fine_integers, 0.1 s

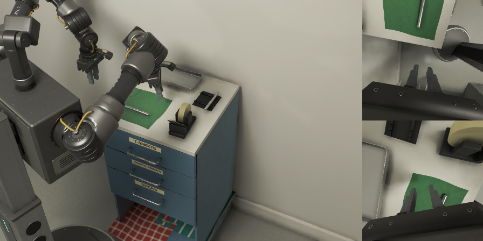R 587 -18 70, 14 -14 -98, -68 -73 0, 32. L 404 177 140, 0 0 -100, -96 -28 0, 22. Base. Camera -454 -1250 1441, 50 53 -69, 71 -70 -2
58721,-1764,7001,28397,-11226,2749,3193,40443,17693,13953,-25087,18904,18,2181,0,0,0

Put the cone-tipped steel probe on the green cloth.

63346,-4925,7776,29965,-7307,3005,3193,40410,17674,13974,-25084,18904,17,2181,6,0,-4
